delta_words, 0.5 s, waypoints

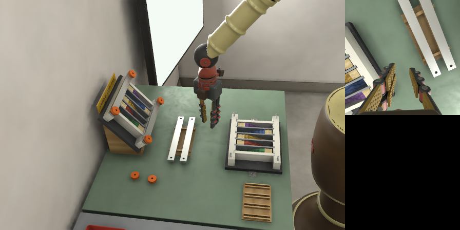R 59 940 1059, 2 100 0, -82 1 58, 32. Base. Camera 1022, -6 65 76, 100 8 0

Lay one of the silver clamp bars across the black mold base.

R left 77 down 11 ccw 25 tipleft 1 B500500500
